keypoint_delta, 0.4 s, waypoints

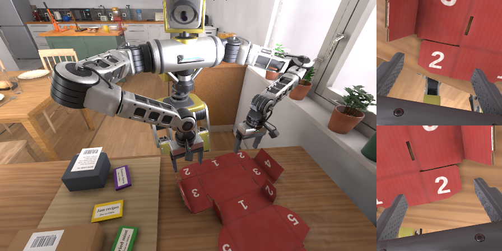R 2 504 437, 6 100 2, -93 7 -35, 90. L 251 504 531, -6 100 -2, -93 -7 -35, 90. Base. Camera 564, 0 59 81, 100 -1 0

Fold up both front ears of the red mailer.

R507522503498501499498499499 L491522498503501501504499501 B500500500
